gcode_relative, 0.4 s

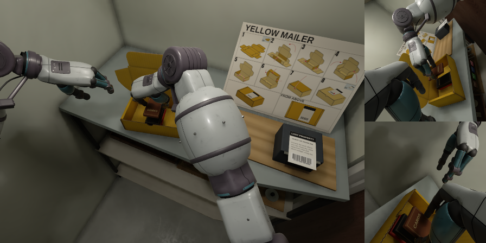R 756 -6 966, 31 1 -95, 4 100 3, 33, tips 21 19 153, 22 89 154, 9 56 78. L 724 159 1032, 38 -4 -93, -30 94 -16, 38, tips 21 -18 153, 21 -98 155, 8 -54 93. Base. Camera 337 -177 1463, 58 9 -81, 14 -99 -1

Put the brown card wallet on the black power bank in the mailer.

T1 G91 G1 X0.8 Y2.9 Z-0.3 A0.0 B0.0 C0.0 S17.2
T2 G91 G1 X0.0 Y0.0 Z0.0 A0.0 B0.0 C0.0 S38.1
